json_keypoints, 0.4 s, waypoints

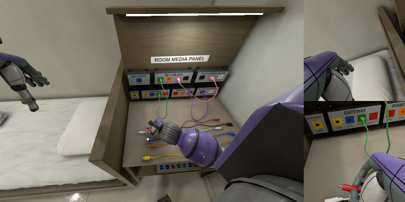R 397 -158 838, 30 50 -81, 65 -73 -21, 1, tips 18 35 106, 19 55 108, 6 45 62, -10 43 56. L 468 152 1187, 0 0 -100, -100 0 0, 96, tips 15 12 123, 21 -106 124, 4 -106 125, -13 -107 122. Base. Head -27 46. Camera 130 -36 1377, 62 -31 -72, -45 -89 0
{"right": {"points": [361.1, -217.3, 935.4, 390.5, -150.1, 839.9, 403.9, -165.2, 835.7], "thumb": [18.1, 34.7, 106.2], "index": [18.7, 55.2, 108.3], "middle": [6.2, 45.4, 62.3], "ring": [-9.9, 43.0, 55.6]}, "left": {"points": [468.0, 152.6, 1307.1, 410.1, 152.4, 1187.1, 526.1, 152.3, 1187.2], "thumb": [15.1, 12.0, 123.1], "index": [21.1, -105.7, 124.2], "middle": [4.0, -106.2, 125.3], "ring": [-12.5, -106.9, 121.5]}, "base": [0.0, 0.0, 0.000], "head": [-0.467, 0.799]}

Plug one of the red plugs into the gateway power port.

{"right": {"points": [344.3, -244.4, 933.2, 381.5, -173.9, 842.9, 389.6, -190.6, 835.4], "thumb": [19.1, 45.7, 100.2], "index": [20.8, 44.2, 101.2], "middle": [6.8, 45.5, 62.8], "ring": [-9.9, 43.6, 55.3]}, "left": {"points": [468.0, 152.8, 1307.4, 410.2, 152.5, 1187.3, 526.2, 152.5, 1187.4]}, "base": [0.2, -0.1, 0.000]}
